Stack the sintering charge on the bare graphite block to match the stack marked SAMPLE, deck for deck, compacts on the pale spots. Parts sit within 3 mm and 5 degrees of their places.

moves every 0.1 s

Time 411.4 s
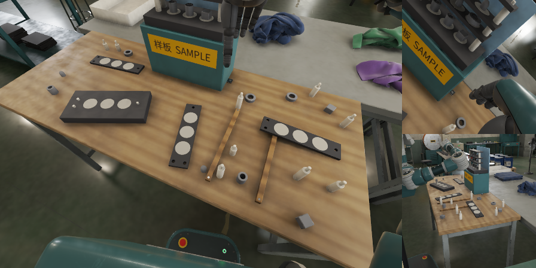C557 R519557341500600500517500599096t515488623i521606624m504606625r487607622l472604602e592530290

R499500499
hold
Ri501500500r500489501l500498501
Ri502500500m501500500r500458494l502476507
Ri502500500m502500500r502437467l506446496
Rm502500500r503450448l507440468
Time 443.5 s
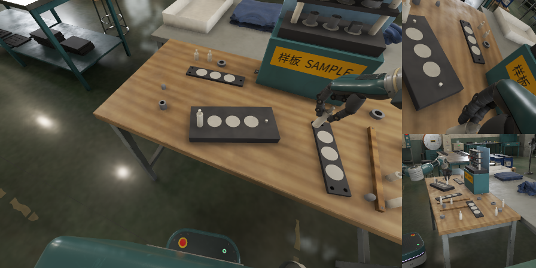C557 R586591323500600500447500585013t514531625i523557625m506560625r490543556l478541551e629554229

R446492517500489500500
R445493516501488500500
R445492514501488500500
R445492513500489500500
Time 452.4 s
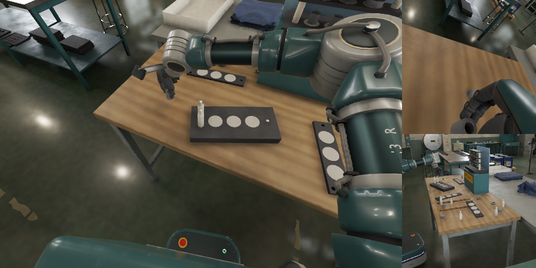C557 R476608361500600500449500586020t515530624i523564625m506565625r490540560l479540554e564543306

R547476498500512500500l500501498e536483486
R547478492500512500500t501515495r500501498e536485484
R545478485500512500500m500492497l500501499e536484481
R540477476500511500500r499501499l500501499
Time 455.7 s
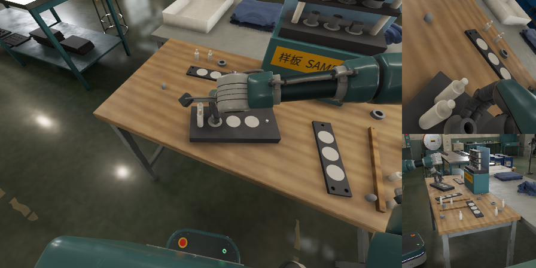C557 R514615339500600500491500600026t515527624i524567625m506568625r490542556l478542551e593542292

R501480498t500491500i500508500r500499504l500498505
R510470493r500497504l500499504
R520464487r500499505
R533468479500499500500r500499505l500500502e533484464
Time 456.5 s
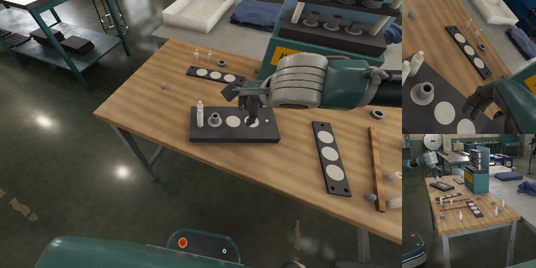C557 R537598326500600501489499599043t515518624i524576625m506575625r490540565l478540557e615535266

R547500470499498500500e533519435
R547500470500498500500l500500501
R547501471500498500500l500499501
R547502471499498500500
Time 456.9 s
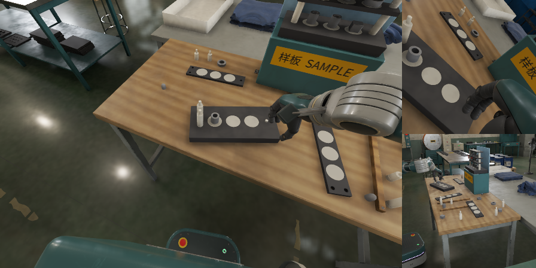C557 R558598314499600501487499599043t515518624i524576625m506575625r490540566l479539559e627545237

R547501471499498500500
R547501471499498499500
R547501471500498499500
R547501471500498500500e485537439
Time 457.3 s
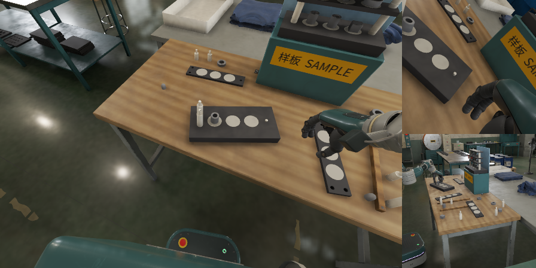C557 R578598303500600501484499599043t515518624i524576625m506575625r490540566l478539559e627560209

R548501471500498500500e481536444
R548501471499497500500e479533455
R548501471
R548501471499498500500
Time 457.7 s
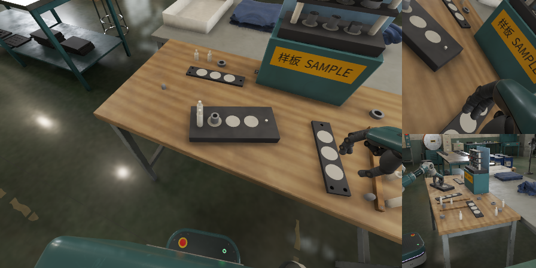C557 R599599291499600501482499598043t515518624i524576625m506575625r490540566l478539559e619574189

R548502471500497499500e482516475
R548501472500497499500e485514481
R548501472500498500500e487512485
R549501472499498500500e491508490
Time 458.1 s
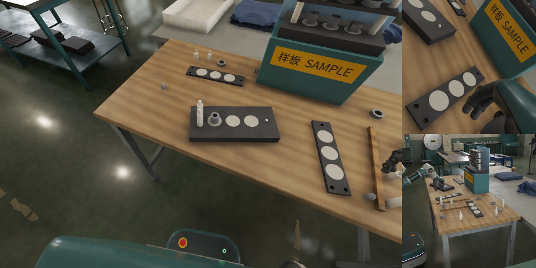C557 R620599279500600501479499598043t515518624i524576625m506575625r490540566l478539559e612580180

R549501472e494505494
R548501472500498499500e497502497
R548501472500498499500
R549501472499498500500e503498503
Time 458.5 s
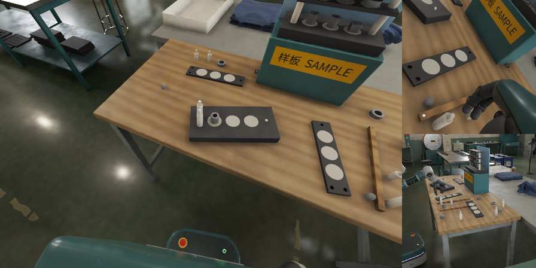C557 R641600267500600501476499597043t515518624i524576625m506575625r490540566l478539559e610581178

R549501472499498500500e507496508
R548502472500498500500e508495509
R548502472500498499500e511491512
R548505473499498499500e512489515
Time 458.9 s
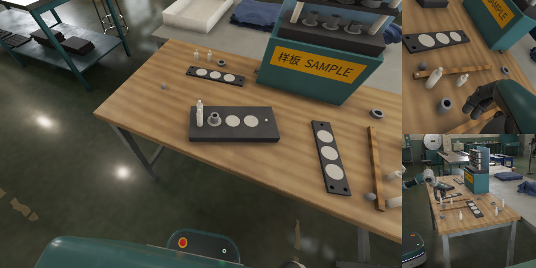C557 R662601255499600501473499596043t515518624i524576625m506575625r490540566l478539559e613579181

R547509473499498499500e514488518
R544516475
R539522478
R526524485
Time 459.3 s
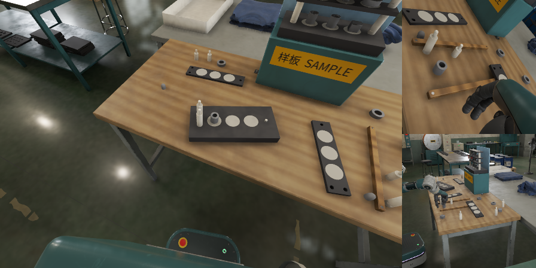C557 R681607244499600501472499596043t515518624i524576625m506575625r490540566l478539559e618574188

R512522493
R503513498
hold
hold
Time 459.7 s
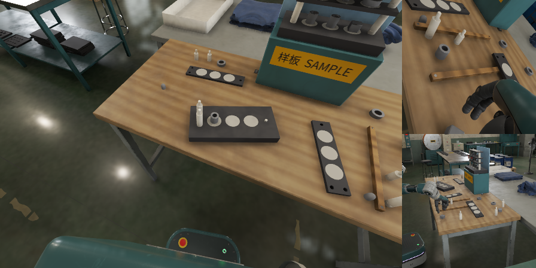C557 R684613242500600500472500596043t515518624i524576625m506575625r490540566l478539559e619574190

R499500501500500500500
hold
hold
R498499500
hold
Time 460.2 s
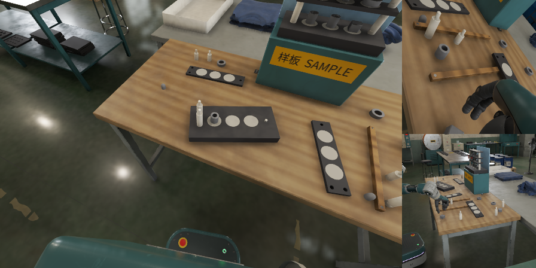C557 R685613242500600500472500596043t515518624i524576625m506575625r490540566l478539559e619574190

R500506500
R503518500
R503525500
R501524500
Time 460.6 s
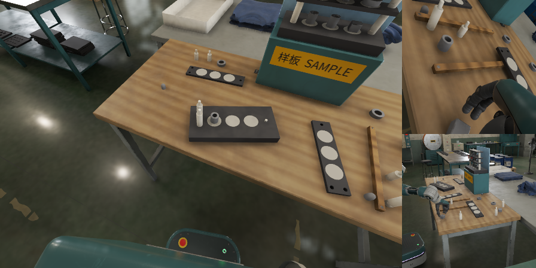C557 R686621242500600500472500596043t515518624i524576625m506575625r490540566l478539559e619574191

R499517500
R498508500
hold
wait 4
R497498501
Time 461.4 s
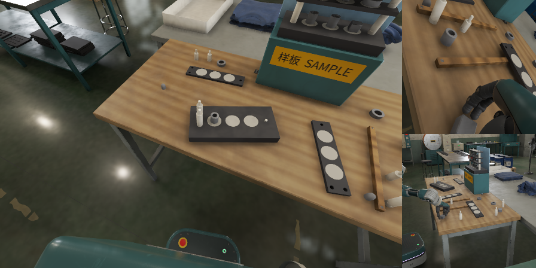C557 R686624242500600500472500596043t515518624i524576625m506575625r490540566l478539559e619575192

R496498501
hold
hold
hold
Rt500505500i500496500m500496500
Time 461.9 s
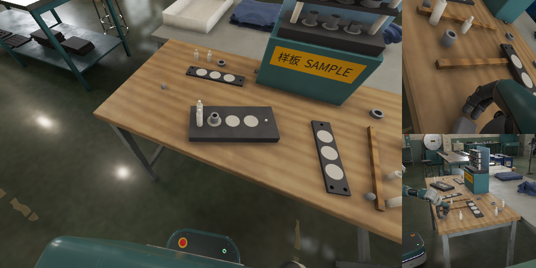C557 R686624242500600500472500596043t515518624i524576625m506575625r490540566l478539559e619576191

hold
Ri500496500m500496500
Rt500503500i500496500m500496500
Rt500503500i500496500m500496500
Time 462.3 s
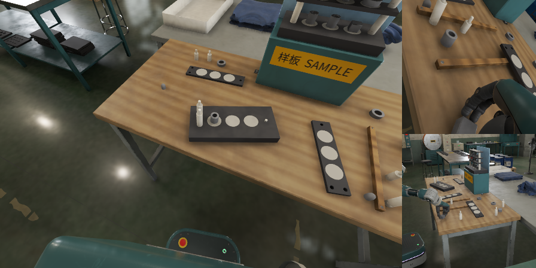C557 R686624242500600500472500596032t515523624i524570625m506569625r490540566l478539559e619576191

Rt500503500i500496500m500496500
Rt500504500i500496500m500496500
Ri500496500m500496500
Rt500499500i500496500m500501500
Rt500504499i500499499m500499499
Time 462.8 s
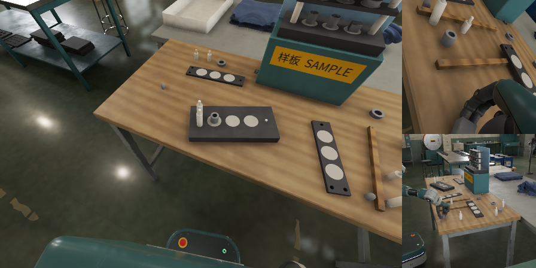C557 R686624242500600500472500596026t515525624i524566625m506566625r490540566l478539559e619576191

Rt501513497i499496499m500495498r500500498l500501498
Rt502521494i499493498m500491497r500500497l501500497
R498494500t502521494i499491498m500490497r500500497l501501497
R498485500i499490497r500500497l501501498
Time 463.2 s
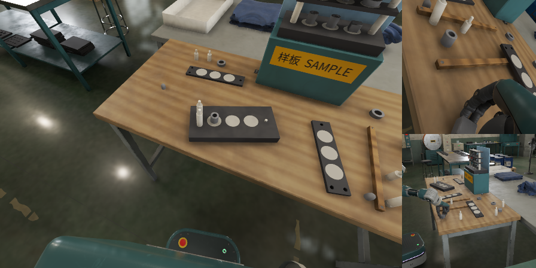C557 R686624242500600500472500596023t516528624i524566625m507566625r490540563l479539557e619576191

R494473505t501519494m499489496r500500497l501500498
R486464513500501500500r500500497l500500498
R476465522r500500497l500500498
R468472530499502500500e495505493
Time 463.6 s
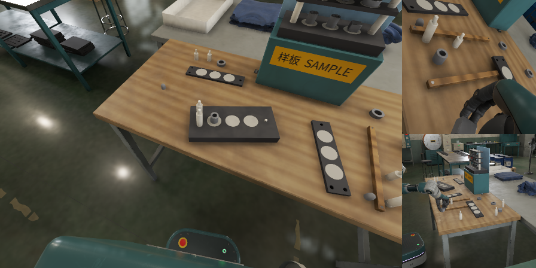C557 R680611247500600500473500596023t516528624i524565625m506565625r490540560l479540554e618574188

R463481537500502500500r500501497l500501498
R461488539500503500500
R460494539500503500500
R459497539500503500500r500501499l500501499
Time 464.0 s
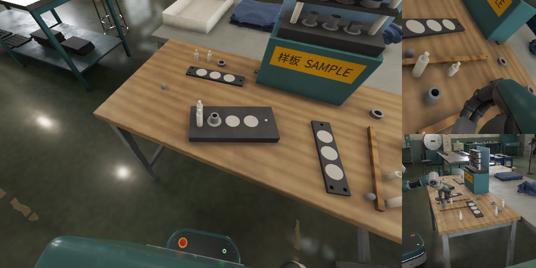C557 R667606261500600500476501597023t516528624i524565625m506565625r490541557l479541552e616577185

R458499539500503500500e500502501
R458499539501503500500e502501504
R458499538501503500500r499501499e504498506
R457499537500503501500e505496507
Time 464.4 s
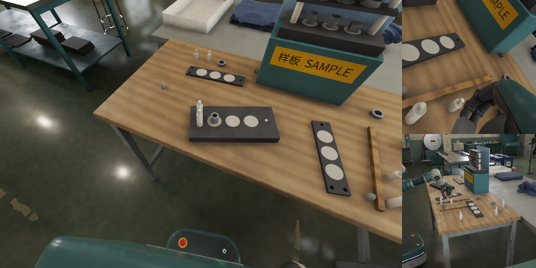C557 R648605279501600500480500598023t516528624i524565625m506565625r490542556l478542551e617576186

R457500536500504500500
R457499536501504500500
R455499534501503500500
R455499533500503500500
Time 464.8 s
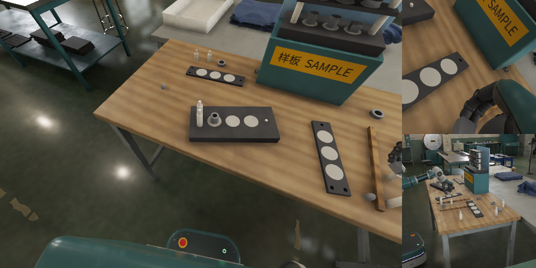C557 R630606294500600500485500599023t516528624i524565625m506565625r490542556l478542551e620572191

R454499532500503500500e511489522
R454499531501503500500
R453498530501504500500
R452499528500504500500
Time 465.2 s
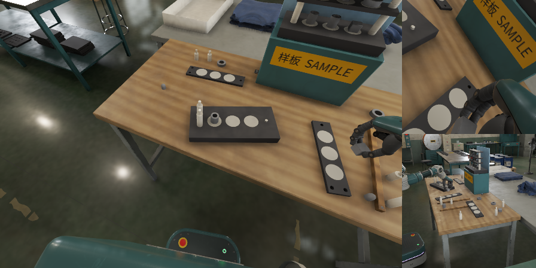C557 R611606307500600500490500599023t516528624i524565625m506565625r490542556l478542551e625565202

R451499528500503500500
R451499527501503500500
R450499525501504500500
R450498523501504500500
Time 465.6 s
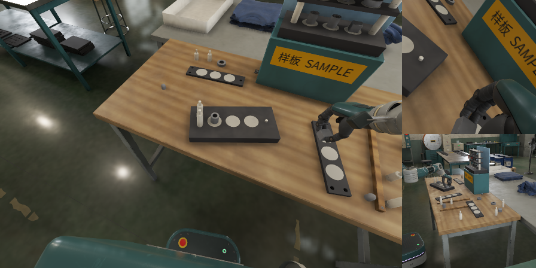C557 R590606318500600500494500600023t516528624i524565625m506565625r490542556l478542551e629555219

R450498523501503500500e497473552
R449499523500503500500e493474556
R450499524500504499500e489477558
R449501523501503500500e483483559
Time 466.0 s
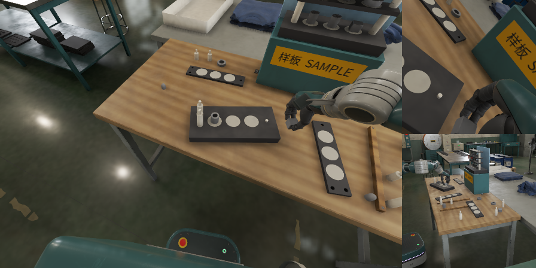C557 R569606328500600499498501600023t516528624i524565625m506565625r490542556l478542551e626544243

R450502523501503500500e480484556
R452504521e475488554
R459507518e478495544
R471509513e484500530
